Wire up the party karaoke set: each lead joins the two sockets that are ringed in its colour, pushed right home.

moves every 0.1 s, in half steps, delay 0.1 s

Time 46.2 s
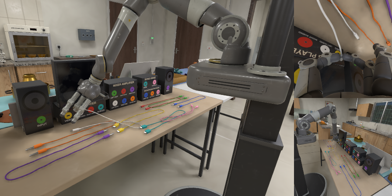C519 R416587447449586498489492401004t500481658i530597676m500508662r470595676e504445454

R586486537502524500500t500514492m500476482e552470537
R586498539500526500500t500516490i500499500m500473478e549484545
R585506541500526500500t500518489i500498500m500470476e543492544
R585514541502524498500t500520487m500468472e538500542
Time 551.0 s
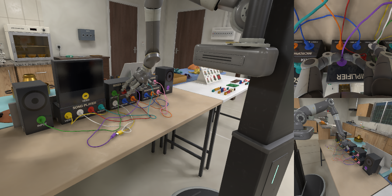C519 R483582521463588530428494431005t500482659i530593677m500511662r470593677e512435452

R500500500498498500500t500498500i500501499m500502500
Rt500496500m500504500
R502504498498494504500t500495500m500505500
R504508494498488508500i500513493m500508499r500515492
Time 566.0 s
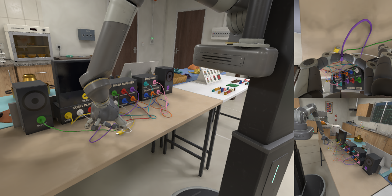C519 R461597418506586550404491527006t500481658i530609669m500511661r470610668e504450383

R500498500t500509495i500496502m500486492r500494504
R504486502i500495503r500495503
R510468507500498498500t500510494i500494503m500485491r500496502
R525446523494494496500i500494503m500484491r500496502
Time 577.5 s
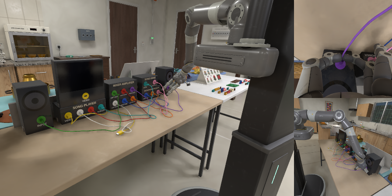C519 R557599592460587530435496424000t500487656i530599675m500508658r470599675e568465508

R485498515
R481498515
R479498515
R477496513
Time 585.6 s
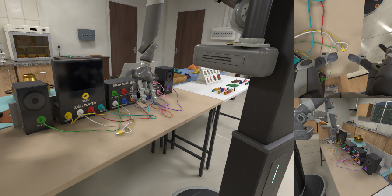C519 R488576446483594469552482416028t500473658i530625657m500525660r470623659e521417444

R442546427514474505500
R442554433512474507500
R447560445512476507500
R460556462510482505500
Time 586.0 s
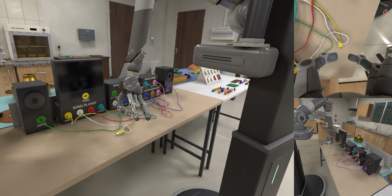C519 R475587430485596476568492427028t500473658i530625657m500525660r470623659e511425434

R473548478506490506500
R485532491502496504500
R494518502
R498508502
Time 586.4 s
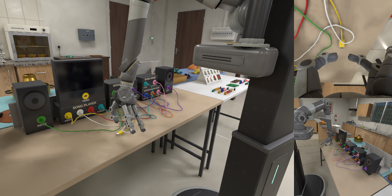C519 R469597426484596479573497432028t500473658i530625657m500525660r470622659e506435432

hold
hold
hold
hold
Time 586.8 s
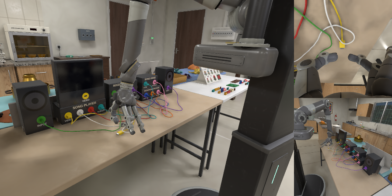C519 R469598426484596479573497432028t500473658i530625657m500525660r470622659e505436432

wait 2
R498512500502494500500
R496528498502488500500
R496540496500488500500
R496544498500488500500
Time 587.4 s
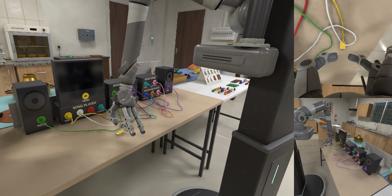C519 R469601426485597479576498435028t500473658i530625657m500525660r470622659e504438432

R500536502
R502526504
R506514508
R511506513
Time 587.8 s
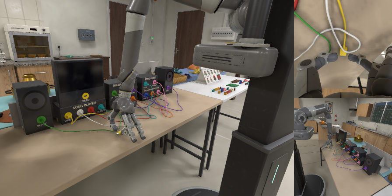C519 R469609426486597478580498439028t500473658i530625657m500525660r470622659e501446433

R513502515
R513502515
R511502513
R511506511
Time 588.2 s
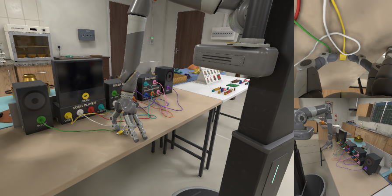C519 R471610429486597478579498439028t500473658i530625657m500525660r470622659e502447437

R506510506
R504512502
Rt500503500m500496500r500502498
Rt500504501
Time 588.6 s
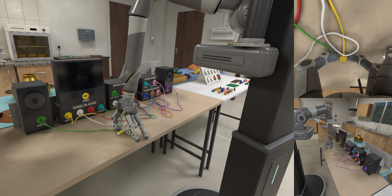C519 R472610431486597478579498439027t500474657i530625656m500524660r470622659e502447439

Rm500496501
Rm500496501
Rt500502501m500496501
Rt500503501m500496501
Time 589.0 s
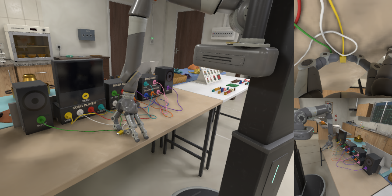C519 R472610431486597478579498439020t500477657i530626656m500520660r470621660e502447439

Rt500499501m500500501
Rt500506497i500496504m500488494r500501499
Rt500514492i500493506m500476485r500498502
Rt500521488m500468477r500494505
Rt500520489i500493506m500469478r500492506
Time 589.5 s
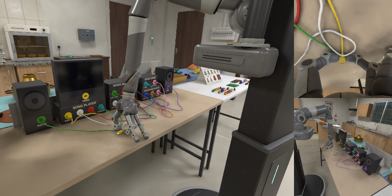C519 R472611431486597478579498439014t500478656i530625656m500516658r470620661e502447439

Rt500520489i500493506r500492506
Rt500521489i500493506m500468478r500494505
Ri500493506r500493504
Rr500496503
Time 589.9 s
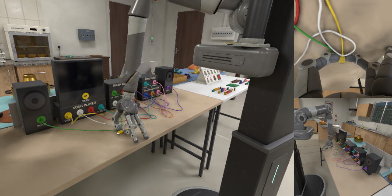C519 R473611431487597478579497439013t500479656i530624658m500516659r470612667e502447438

Ri500495504r500499500
R498504500t500515493i500496504m500476485r500506496
R498500500t500504498i500499501m500493495r500512491
R500500502t500496501i500501499m500506500r500518486
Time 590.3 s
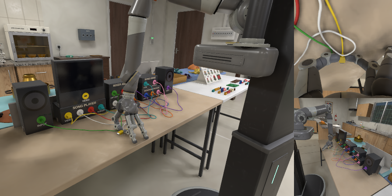C519 R473611431487597478579497439013t500479656i530623658m500516659r470606672e502447438

Rt500495502i500502498m500508501
R500504502t500495502m500508501r500511491
R498506502t500496502m500504501r500508493
R498508502t500496502r500505496
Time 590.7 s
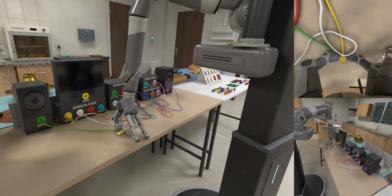C519 R473610431487597478579497439021t500477657i530625657m500522660r470619662e502447439

Rt500495503
Rt500503502i500499501m500496501
Rt500504502
R500506500m500496501
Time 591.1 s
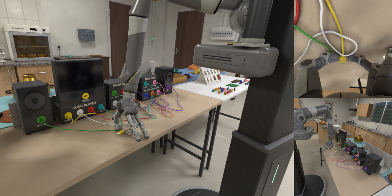C519 R473611431486597478579498439023t500477656i530626656m500523659r470625657e502447439

Rt500503501m500496501
Rt500501499i500498502m500495498r500499501
Rt500510495i500494505m500482490r500496504
Rt500518490i500493506m500471481r500493506
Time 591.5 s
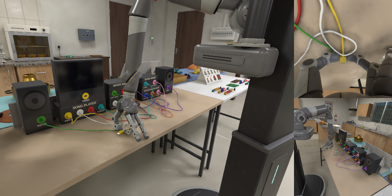C519 R472610431486597478579498439016t500479657i530626656m500519660r470625657e502447440

Rt500520488i500493506m500469478r500491507
Ri500493506m500469479r500491507
Rt500520488i500493506m500468478r500494504
Ri500493506r500497502
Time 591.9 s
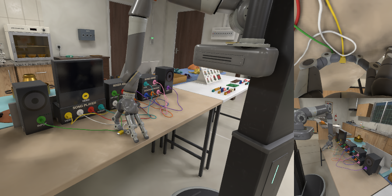C519 R473611431487597478579497439013t500481656i530624657m500517659r470612668e502447439

Rt500521488
hold
R496502498500500500500
R494494494498500496500
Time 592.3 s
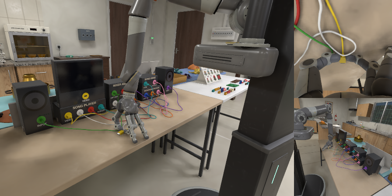C519 R473611431487597478579497439013t500481656i530624658m500517659r470606672e502447439

R487488485496500494500i500492506m500467477r500502498
R478484473496502496500t500520489i500492506m500468479
R476476471t500517491i500492506m500472483r500501499
R480464473504498504500t500514493i500492505m500477487r500501500
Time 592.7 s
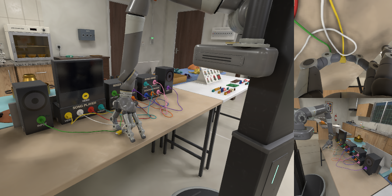C519 R471609428490596476579493439013t500481657i530616664m500517659r470604673e501447431

R487464479506498508500t500511494i500492505m500481490
R491472486504500506500t500510495i500492505m500482491r500504497
R494484494502500504500i500492505
R496494496i500492505r500501499
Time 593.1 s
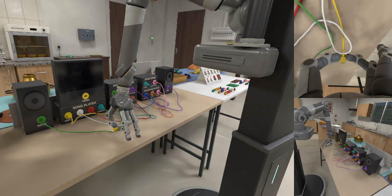C519 R467601423487597478579497439013t500481658i530606671m500518660r470603673e502440427

Ri500495503r500497501
hold
Ri500500499r500496502
R500492502r500495502
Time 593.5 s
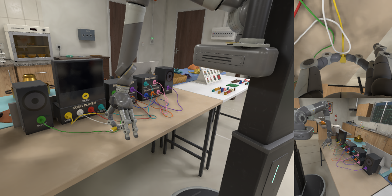C519 R466600422486597479579498439013t500481658i530598675m500517660r470601673e503439427

R500478502i500499500r500495502
R496464504498506502500i500496501r500496502
R494458506492518504500
R490458509488528509500
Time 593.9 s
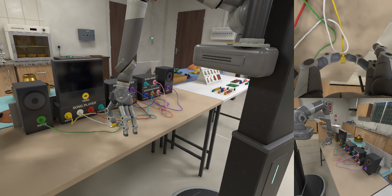C519 R465595423484596478577498436013t500481658i530595676m500517660r470596676e505435427

R491462511489532511500t500512494m500480489r500499500
R489466511491532511500t500514492i500501500m500477486e530478566
R485470511493532510500t500516491m500474484
R485472513493532510500t500517490i500500501m500472482r500499500
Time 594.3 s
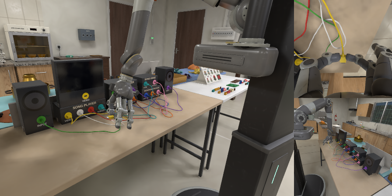C519 R463586425471593476559498419013t500481658i530595676m500517660r470595676e511428440

R483472513493532512500
R479474517495534510500t500519489i500499500m500470480
R477476521496536508500t500521487m500467477r500501500
R473478522498536508500t500521486m500466475
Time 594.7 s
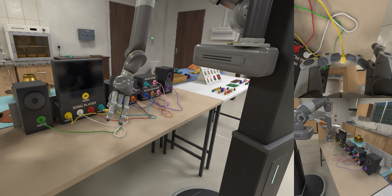C519 R458580429458589481537498407013t500482658i530594677m500518660r470594676e513424438

R473480522500536506500t500521486m500465475
R473484522502536504500
R471486524502536502500
R469490526500536498500
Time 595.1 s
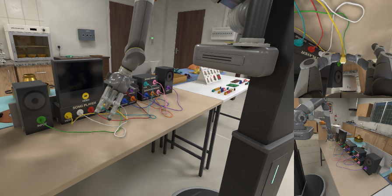C519 R452576434451587494510499400013t500482658i530594676m500518660r470595676e512422429

R469492526500536496500
R471494526502536494500
R471498524502534492500
R471500524499534490500
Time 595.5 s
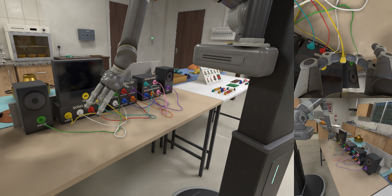C519 R445575440455589507482499402013t500482658i530594676m500518660r470595676e511422422

R471502526497534488500
R474502528497534488500
R473504526497534488500
R473504524495532486500
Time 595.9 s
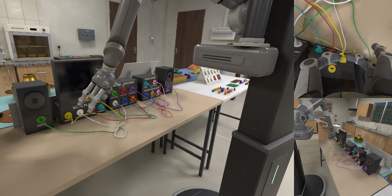C519 R439576446466593516457499410013t500482658i530594676m500518660r470595676e509425420

R473506526493532486500t500519488m500468478r500499500
R474506528491530488500
R473508526493524490500t500516490i500498501m500472482r500498501
R475506525496516494500t500513492i500496502m500477486r500497502
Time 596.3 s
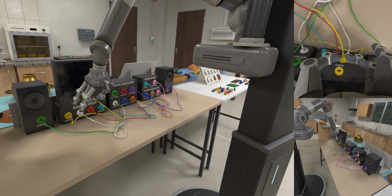C519 R433577452479596517437500423013t500482658i530594676m500518660r470594676e506431423

R479504521t500510495i500497502m500482490r500497501
R483500517i500500501r500499500
R487498515i500502499r500502499
R491500513
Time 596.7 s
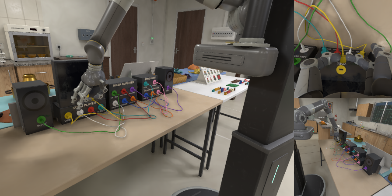C519 R429578456482597517433500426013t500481658i530592678m500517661r470591678e504436426

R494500506
R496500502
hold
hold
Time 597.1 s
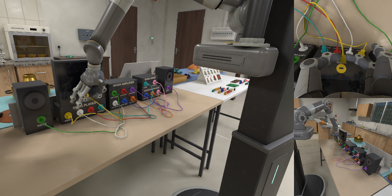C519 R428578457482597517433500426013t500481658i530593677m500517661r470593677e504437428

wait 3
R498498504
R495498510500502500500
R491498515
R487498517500502498500
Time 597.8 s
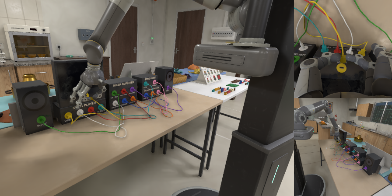C519 R427578458482597517433500426013t500481658i530593677m500517661r470593677e503438428

R487498519
R487500517500502500500
R489500513
R492498508
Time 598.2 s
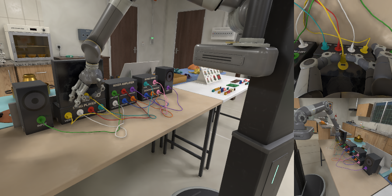C519 R424578462483597517432501427013t500481658i530593677m500517661r470593677e503440431

R494498506
R496500504
R496500504
Rt500512493i500501500m500480488r500501499
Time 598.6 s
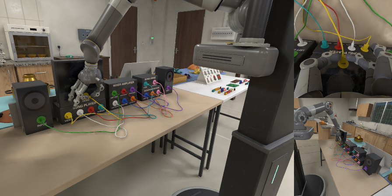C519 R423578464483597517432501427013t500481658i530593677m500517661r470593677e502442432

R498500504502500502500t500514492m500477486
R496500504504500504500t500516490m500474483
R496498504500502498500t500518489m500471481
R496496506496502494500t500520487m500468478
